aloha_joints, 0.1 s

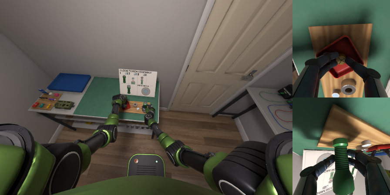R joints -32 10 58 -78 -43 -15, 623 24 55, 73 42 -54, -50 87 0, 24, tips 0 -21 145, 12 21 146, -12 19 146. L joints 5 21 56 17 -40 154, 645 245 31, -1 0 -100, 98 -21 -1, 15, tips 0 17 145, 12 -15 146, -12 -15 147. Torso joints 786. Camera 107 3 959, 57 2 -82, 3 -100 0
[0.079, 0.370, 0.976, 0.292, -0.694, 2.695, 0.12, 0.000, 0.017, 0.145, 0.012, -0.015, 0.146, -0.012, -0.015, 0.147, -0.554, 0.172, 1.006, -1.361, -0.746, -0.263, 0.19, 0.000, -0.021, 0.145, 0.012, 0.021, 0.146, -0.012, 0.019, 0.146, 0.786]

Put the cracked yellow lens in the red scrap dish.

[0.079, 0.369, 0.976, 0.292, -0.692, 2.695, 0.00, 0.000, 0.011, 0.143, 0.012, -0.009, 0.144, -0.012, -0.009, 0.145, -0.554, 0.171, 1.006, -1.363, -0.745, -0.260, 0.07, 0.000, 0.003, 0.134, 0.012, -0.001, 0.137, -0.012, -0.002, 0.137, 0.786]
